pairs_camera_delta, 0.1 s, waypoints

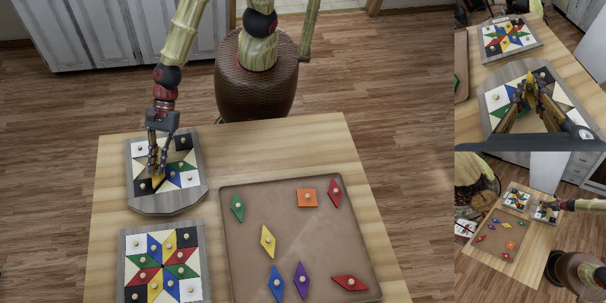R -215 48 1094, -15 96 22, -97 -18 13, 13. Base. Camera 1025, -1 -54 -84

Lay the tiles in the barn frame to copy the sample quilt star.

position x=+1 y=+8 z=+11 grip=-13 | base forward=+0 left=+1 turn_left=+0.0
